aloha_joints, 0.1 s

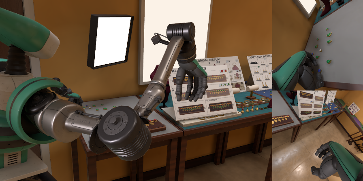R joints 126 85 -78 100 -88 102 -166, 419 -442 338, -19 0 -98, 98 0 -19, 36, tips 15 21 124, 21 72 125, 4 72 125, -12 73 122, -27 75 109. L joints 61 88 -71 113 49 -41 51, 502 397 11, 7 1 -100, -99 -10 -7, 12, tips 17 -28 107, 17 -66 108, 6 -44 75, -10 -40 66, -21 -39 60. Torso joints 221. Base. Camera -219 -862 600, 67 67 -31, 71 -70 2
[1.058, 1.529, -1.244, 1.969, 0.847, -0.718, 0.889, 0.13, 0.017, -0.028, 0.107, 0.017, -0.066, 0.108, 0.006, -0.044, 0.075, -0.010, -0.040, 0.066, -0.021, -0.039, 0.060, 2.192, 1.487, -1.370, 1.739, -1.533, 1.779, -2.891, 0.38, 0.015, 0.021, 0.124, 0.021, 0.072, 0.125, 0.004, 0.072, 0.125, -0.012, 0.073, 0.122, -0.027, 0.075, 0.109, 0.221, 0.000, 0.000, 0.000]

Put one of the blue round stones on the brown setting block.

[1.055, 1.526, -1.247, 1.966, 0.840, -0.717, 0.895, 0.13, 0.017, -0.027, 0.107, 0.017, -0.066, 0.108, 0.006, -0.044, 0.075, -0.010, -0.040, 0.066, -0.021, -0.039, 0.060, 2.192, 1.487, -1.370, 1.739, -1.533, 1.779, -2.891, 0.38, 0.015, 0.020, 0.124, 0.021, 0.073, 0.125, 0.005, 0.072, 0.125, -0.012, 0.073, 0.122, -0.027, 0.075, 0.109, 0.221, 0.000, 0.000, 0.000]
